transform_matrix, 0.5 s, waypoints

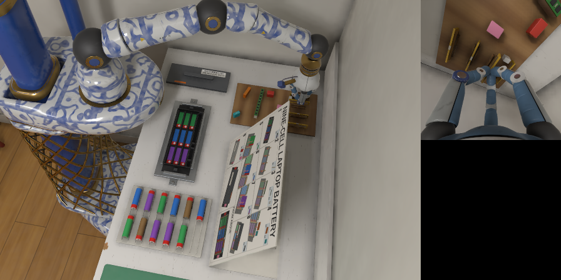R 679 158 51, 1 2 -100, 0 100 2, 0, tips 0 -10 146, 6 5 146, -6 4 146. Base. Camera 509 -785 1213, -8 53 -85, 99 17 2
matrix: -1.000 -0.001 0.010 0.679 -0.001 1.000 0.015 0.158 -0.010 0.015 -1.000 0.051; gripper: 0.000; thumb: 0.000 -0.010 0.146; index: 0.006 0.005 0.146; middle: -0.006 0.004 0.146
base: 0.000 0.000 0.000

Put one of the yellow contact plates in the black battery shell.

matrix: -1.000 0.002 -0.027 0.523 0.002 1.000 0.005 0.054 0.027 0.005 -1.000 0.071; thumb: 0.000 0.000 0.142; index: -0.004 -0.002 0.139; middle: 0.004 -0.002 0.139
